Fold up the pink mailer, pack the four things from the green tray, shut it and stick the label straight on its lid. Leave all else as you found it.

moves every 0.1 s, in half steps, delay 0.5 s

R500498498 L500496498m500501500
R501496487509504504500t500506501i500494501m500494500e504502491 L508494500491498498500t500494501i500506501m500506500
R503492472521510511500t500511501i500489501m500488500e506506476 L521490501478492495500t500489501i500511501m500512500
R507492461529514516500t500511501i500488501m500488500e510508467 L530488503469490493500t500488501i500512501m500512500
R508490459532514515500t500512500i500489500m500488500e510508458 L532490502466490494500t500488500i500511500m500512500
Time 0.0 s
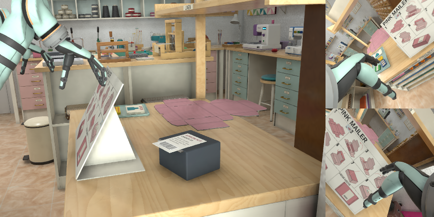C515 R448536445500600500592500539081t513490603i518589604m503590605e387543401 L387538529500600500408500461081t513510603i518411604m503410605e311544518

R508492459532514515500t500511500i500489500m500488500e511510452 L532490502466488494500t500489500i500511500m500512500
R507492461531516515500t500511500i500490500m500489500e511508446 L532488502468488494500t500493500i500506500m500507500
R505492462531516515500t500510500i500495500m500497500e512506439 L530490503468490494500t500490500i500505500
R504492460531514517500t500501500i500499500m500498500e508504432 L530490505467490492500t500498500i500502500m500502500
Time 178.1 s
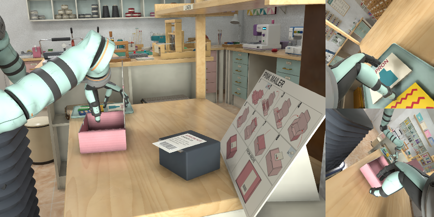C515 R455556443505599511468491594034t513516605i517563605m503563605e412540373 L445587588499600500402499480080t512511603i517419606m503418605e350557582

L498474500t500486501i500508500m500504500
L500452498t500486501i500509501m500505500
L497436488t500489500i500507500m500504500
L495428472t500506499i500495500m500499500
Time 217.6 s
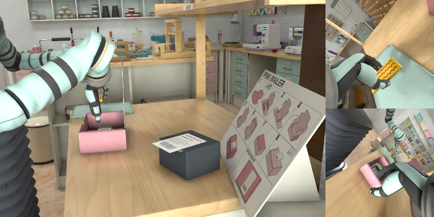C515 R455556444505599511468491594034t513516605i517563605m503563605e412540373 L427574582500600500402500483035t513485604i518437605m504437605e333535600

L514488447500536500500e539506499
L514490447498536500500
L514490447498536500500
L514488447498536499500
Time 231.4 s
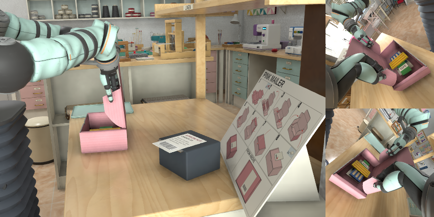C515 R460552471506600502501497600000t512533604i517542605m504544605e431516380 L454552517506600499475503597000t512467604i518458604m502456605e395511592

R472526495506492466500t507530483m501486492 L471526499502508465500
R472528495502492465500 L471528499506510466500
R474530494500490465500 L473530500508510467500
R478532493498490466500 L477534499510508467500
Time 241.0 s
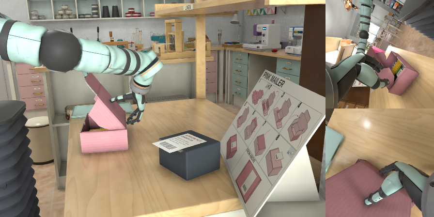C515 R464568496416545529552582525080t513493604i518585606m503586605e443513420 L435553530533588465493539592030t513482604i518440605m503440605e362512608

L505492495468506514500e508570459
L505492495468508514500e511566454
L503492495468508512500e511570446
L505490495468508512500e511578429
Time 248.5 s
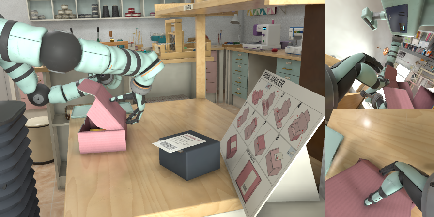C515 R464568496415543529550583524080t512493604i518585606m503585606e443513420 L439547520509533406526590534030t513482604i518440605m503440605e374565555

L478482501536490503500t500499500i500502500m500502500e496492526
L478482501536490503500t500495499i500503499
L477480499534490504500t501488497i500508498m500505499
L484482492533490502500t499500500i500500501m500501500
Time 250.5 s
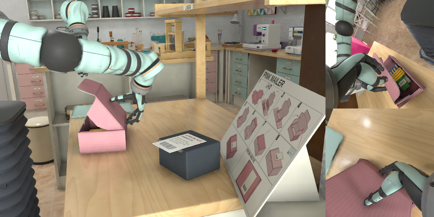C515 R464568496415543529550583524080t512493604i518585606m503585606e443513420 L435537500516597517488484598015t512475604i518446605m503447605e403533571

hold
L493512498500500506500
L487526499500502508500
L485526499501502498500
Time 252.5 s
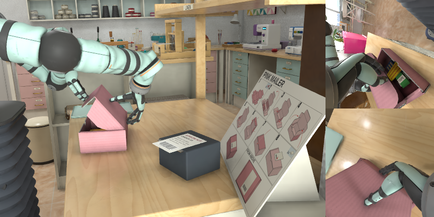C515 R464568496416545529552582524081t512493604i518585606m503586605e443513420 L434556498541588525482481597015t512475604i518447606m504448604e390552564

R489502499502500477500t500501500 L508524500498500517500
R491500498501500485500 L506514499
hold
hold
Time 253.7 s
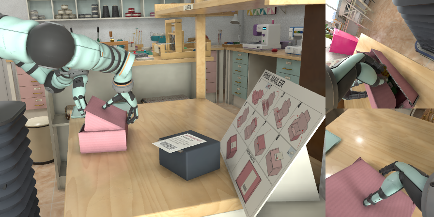C515 R460571495440574531580554526081t514492604i518585606m503585605e443510407 L433569497518596523487479597017t512475604i517447606m503443607e388554563

R494506500501500481500t497503500 L514466550472492505500e465502533
R494504500500500484500e497506497 L523468558476492502500e469498532
R496506499500500484500 L529472565483492498500e475496531
R496506499502500483500 L533476568490494494500e480494528
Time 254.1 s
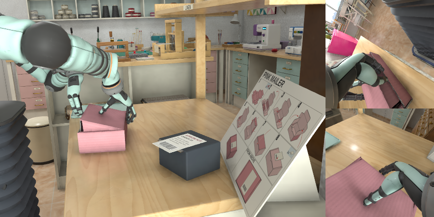C515 R459573495455583533589537528080t514492604i518585606m503586605e442509404 L429567499513597520488482598017t512475604i517447606m503444606e388553566

R495506497502500483500t498503500 L536478569492494492500e485492524
R495502497501500485500 L532480564492494494500e486492520
R500488498500502490500t498503500 L518488539497496497500e495494512
R506472500t498504500 L505494511
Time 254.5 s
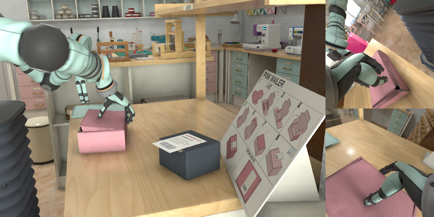C515 R458574495466588533593525528080t513493604i518585606m503586605e442511402 L432561510510599501482501598016t512475604i517447606m503446605e380554573

R508466500t500500501
R508466498t501497501
R504478499
hold
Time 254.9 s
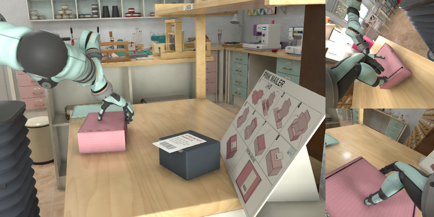C515 R457575495476591534595515528078t512494604i518585606m503586605e441513401 L440556524515599495478508597016t512475604i517447606m503446605e376552578

R498496499
Rt501499500
R500496492t501503500m500497500 L501498504t500503500i501497500m500498500
R508492459498496492500t500509500i500495500m500492500e493486465 L523506535500502498500t500508500i501492500m500492500
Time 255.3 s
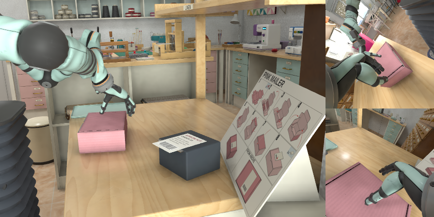C515 R460568495477591534595513528079t511494604i518585606m503586605e442509401 L440556525515599495478508597016t512475604i517447606m503446605e376551579

R516486424496492483500t500512500i500491500m500488500e481480433 L547516567500504500500t500514500i500487500m500487500
R520484406495492479500t500511500m500488500e472478420 L559520578500506500500t500515500i500486500m500486500
R521484404495492481500t500511500m500488500e468472419 L554518575
R520484404495492481500t500512500i500495499m500488500 L532510546502502500500
R520484406495494481500t500511500i500491499m500489500
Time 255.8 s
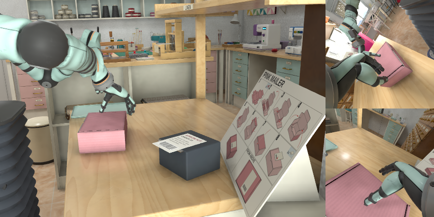C515 R460568495477591534595514528079t513494604i518585606m503585605e442509400 L441556525515599495478508597017t512475604i517446606m503446605e376551579

R520482406495494479500t500503500i500490500m500495500
R520484406495492479500t500503500i500489500m500496500 L498496499500500498500
R520484406495492481500t500503500i500495500
R522484406493492481500t500501500m500499500 L498498500
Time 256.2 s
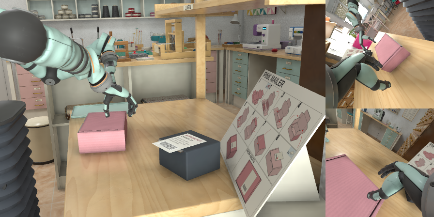C515 R465565476489595530594501533053t513507605i517575606m503571605e436503384 L452561541515599494481509598046t512490604i518431606m503431606e379548580

R522486406493492481500t500507498i500495499m500497499
R520486406495494479500t500501500i500498500m500499500e447472462
R520484406495494479500t500506499i500496500m500498500
R520484406495492481500t500498500i501500500m500501500
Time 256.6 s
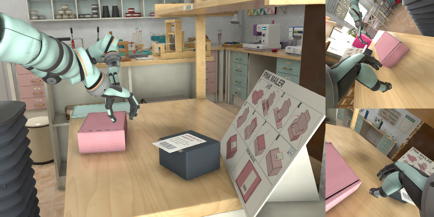C515 R470562455503596526591487538035t513516605i517565606m503562605e425498367 L454561543515599494482508598050t512492604i518430606m503430606e380548580

R520484406495492481500m500501500
R518486413495494481500i500501500
R510492448497496488500
R502496485
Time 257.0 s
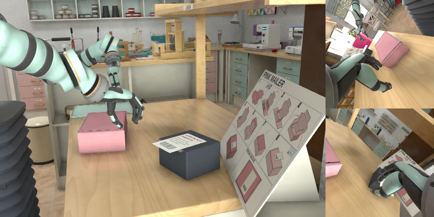C515 R476559433517596523586475544026t513521604i517559605m503559605e412492356 L454561543515599494482509598050t512492604i518430606m503430606e380548580

hold
hold
hold
hold
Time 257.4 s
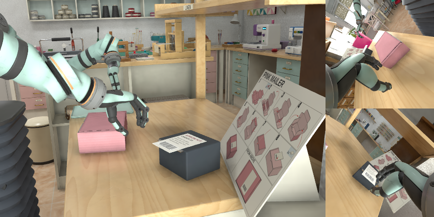C515 R481556413530593521578464550028t513519604i518559605m503559605e401488350 L454561543515599494482509598050t512492604i518430606m503430606e380548580

hold
R499496502 L497498503
hold
hold
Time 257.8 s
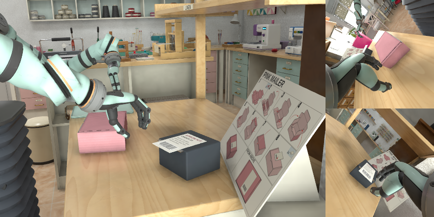C515 R482556411531593521578463551028t513519604i518559605m503560605e400488350 L454561543515599494482508598050t512492604i518430606m503430606e380548580

hold
R504520516507500488500 L498496500
R511544528513498476500
R515552527516500473500
R517550527518500473500
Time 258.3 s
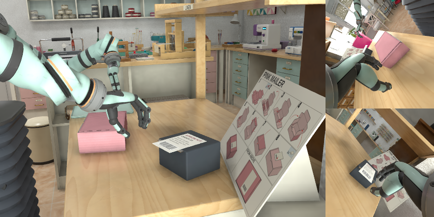C515 R482556411531593521578463551028t513519604i518559605m503560605e401488350 L454562543515599494482508598050t512492604i518430606m503430606e380548580

R520544524517500475500
R522536523514502480500
R524524523509502485500
R524512521504502491500
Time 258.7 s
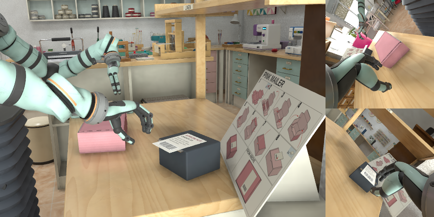C515 R484562416540588527572452550028t513519604i518559605m503560605e400501349 L453561543515599494482509598050t512492604i518430606m503430606e380548581

R521504517
R518500514501500498500
R518496514
R516496513
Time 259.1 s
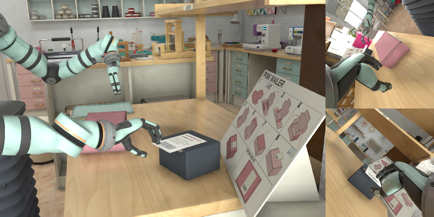C515 R490571421553577536564436543028t513519604i518559605m503560605e394531355 L454561543515599494482508598050t512492604i518430606m503430606e380548581

R510496506
R500496502
hold
R498496500
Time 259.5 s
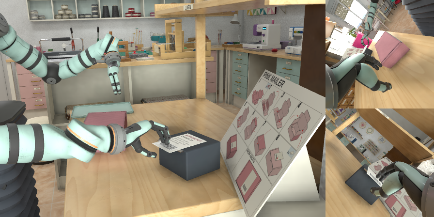C515 R495573425556574537561433542028t513519604i518559605m503560605e396538360 L454561543515599494482508598050t512492604i518430606m503430606e380548580

Rt500501500i500498500m500498500
Rt500504500i500495500m500495500
hold
Ri500495500m500495500
Rt500503500i500495500m500495500
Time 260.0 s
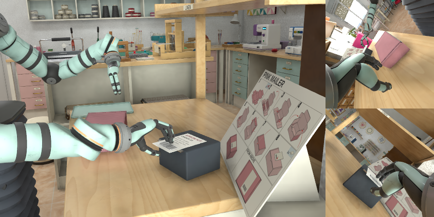C515 R497572426556574537562433542028t513519604i518559605m503560605e399538362 L454561543515599494482508598050t512492604i518430606m503430606e380548581

Ri500495500m500495500
Rt500503500i500495500m500495500
Rt500503500i500495500m500495500
Rt500503500i500495500m500495500
Rt500503501i500494500m500500499
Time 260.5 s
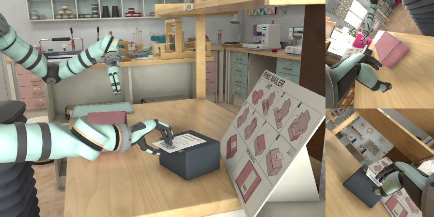C515 R497572426556574537562433542020t513522604i518555605m503555605e399538362 L454561543515599494482508598050t512492604i518430606m503430606e380548581

Rt500504501i500494500m500501500
Rt500505500i500499499
Rt500505499i500494498m500499500
Rt500508497i499493497m500497499
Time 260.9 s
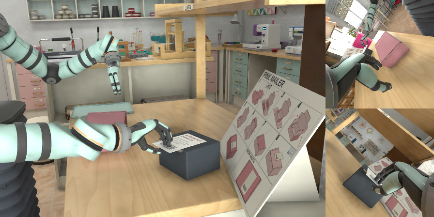C515 R497572426556574537561433542011t513525604i518549606m503549605e399538362 L454561543515599494482508598050t512492604i518430606m503430606e380548581

R498498500
R496490499t501509497
R493480498t501510497i500494498m500499499
R493472496t501510497i500494497m500499499
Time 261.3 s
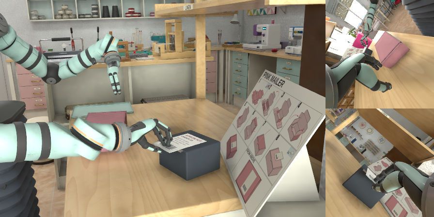C515 R497572426556574537561433542007t513527605i518545606m503549605e399538362 L453561543515599494482508598050t512492604i518430606m503430606e380548580

R491468496
R488462495501500498500t501510497i499492497m500497500
R488458495503500495500t502511496
R485456491503500495500t502512496m500496499
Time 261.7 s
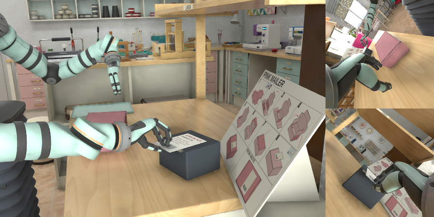C515 R497571426556574537561433541004t513529604i517543606m503546605e399538361 L454561543515599494482509598050t512492604i518430606m503430606e380548580

R478454487503500495500t503514495i499493497m500496498
R469452483505500495500t503515495i499491496
R461452475505500495500
R451456467504500493500t503516494i501488495m501496498
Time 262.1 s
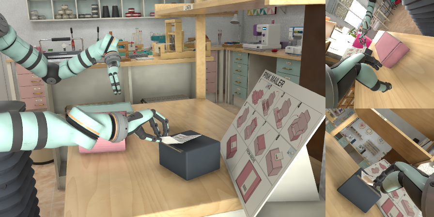C515 R496565425556574537561432541000t512532604i517539604m503546604e398533358 L453561543515599494482508598050t512492604i518430606m503430606e380548581

R444460466504500493500t504517493i502487494m501496498
R461474477
Rt504518492i500486493m500495497
Rt504519491m500494497
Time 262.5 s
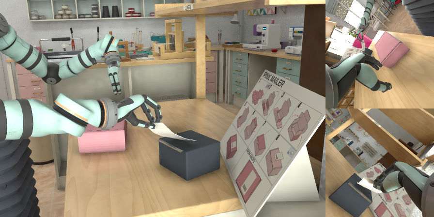C515 R491555422559571539559429539000t512533604i515540605m503544604e393529353 L454561543515599494482509598050t512492604i518430606m503430606e380548580

hold
Rt503521490i498485492
Rm500493496
R493496520500502498500t504522489i497484492m500492496 L497498488503502495500
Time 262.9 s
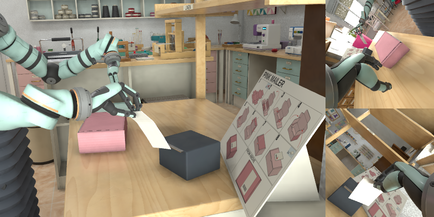C515 R481547416562567541556426537000t512533604i516540605m504544604e382526348 L453561543515599494482509598050t512492604i518430606m503430606e380548581

R487494565501510496500t504523489i498483491 L499500461506504484500
R483494597502518493500t505524488i498482490 L500502440506504476500
R481492606502520493500 L499504436508506473500
R481492608502518493500t505526486i497481489m502492495e545572563 L498502449507504480500e494530460
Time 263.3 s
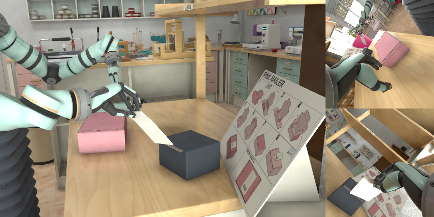C515 R482548415562567541556426537000t513534603i518540605m504544604e381526348 L454561543515599494482508598050t512492604i518430606m503430606e380548580

R481492608502518493500e543582582 L498498474501502489500
R481492608500520494500t505527485i497480489m501491495e537588600
R481494608500520494500t505528484m499490494e529586616
R479494608502518493500e519578627
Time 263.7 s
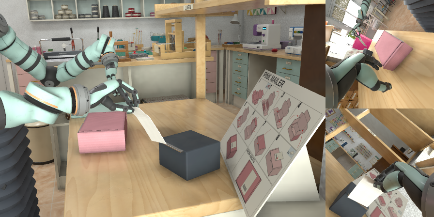C515 R480547428567565537556424532000t512534603i518540605m502543604e385532352 L454562536525597498485506599050t512492604i518430606m503429606e379552576

R481492606502518493500i497479488e512564633
R483494605503518495500e509548634
R481494606503518495500e504532633
R475494597502518493500e495520621
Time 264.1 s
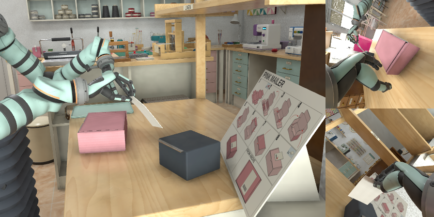C515 R476546451575561527557421522000t513534603i518540605m505543604e394551370 L454562529535594500488505599050t512492604i518430606m503429606e378556571

R466500580504516491500m498489493e483512597
R447508550509512487500e466512556
R422518511518506481500e447518503
R409526481521500478500e436520466
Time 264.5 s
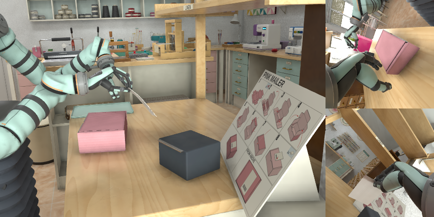C515 R473545475580557517556418513000t513534603i518540605m506543604e397565400 L455562529535594500488505599050t512492604i518430606m503429606e378556571

R402530471521500476500t506528484m501490494e433516455
R420524475518500481500e448510464
R462512487
R492504494501500498500
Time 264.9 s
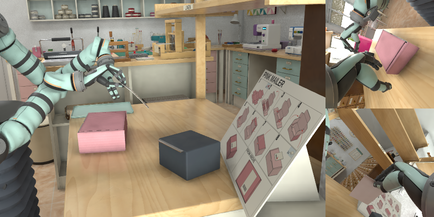C515 R465546492586551508550414503000t513534603i518540605m504543603e392569421 L455562529535594499488505599050t512492604i518430606m503429606e378556571

hold
hold
hold
hold
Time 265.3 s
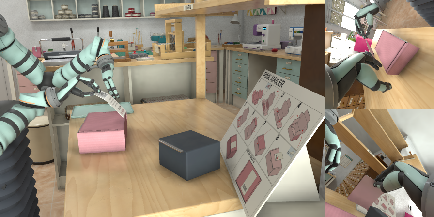C515 R445551488593534515536407488000t512534603i518540605m503542603e379573413 L454562529535594499488505599050t512492604i518430606m503429606e378556571

R499500496 L497498497
R501500496
hold
hold
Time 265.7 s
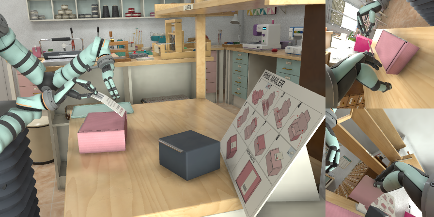C515 R445552488593533515535407488000t513534603i518540605m503542603e378573412 L455562529535594499488505599050t512492604i518430606m503429606e378556571

R494512493500490498500 L507502453502500500500
R492524492497480497500 L512504417504500501500
R496518491498484499500 L509502436
hold
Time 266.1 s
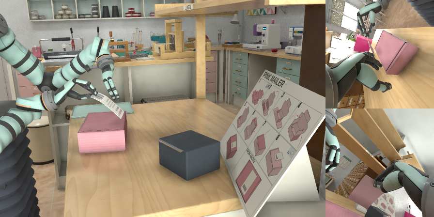C515 R445552487593533515535407488000t513534603i518540605m503542603e378573412 L454563529535594499488505599050t512492604i518430606m503429606e378556571

hold
hold
hold
hold
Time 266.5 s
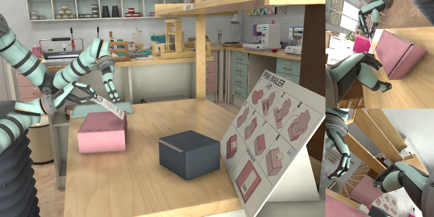C515 R444555487592532521535407492000t513534603i518540605m503542603e379572407 L456564520534594501488504599050t512492604i518430606m503429606e382556566

R500496498
R498496500m502489493 L500498500
R498496500 L500498500
Le500504492
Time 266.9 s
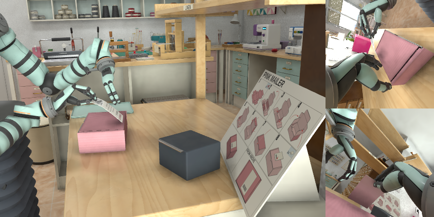C515 R444556487592533524535407493000t513534603i518540605m503542603e380572405 L456564517534594501488503599050t512492604i518430606m503429606e383556565

hold
hold
R494508500498498499500 L501498487502500500500
R489520499 L502498475
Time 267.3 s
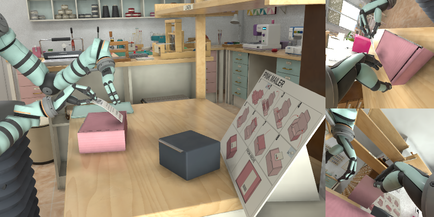C515 R444556487592533524535407493000t513534603i518540605m503542603e380572405 L457564517534594501488503599050t512492604i518430606m503429606e383556565

R487522497 L503498470502500500500
R485522498 L502498467504500499500
R485522498 L504504450504500499500
R485522498 L506512433504500501500e519506452
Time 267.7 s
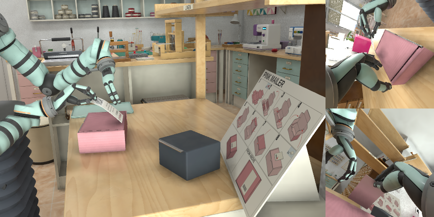C515 R444555487592533524535407493000t513534603i518541605m502542603e380572405 L457564517534594501488503599050t512492604i518430606m503429606e383557564

R487522497 L507518436506500500500
R489524499 L504522451508500500500
R489524499 L501522469508500500500
R490522500 L497520480506500500500
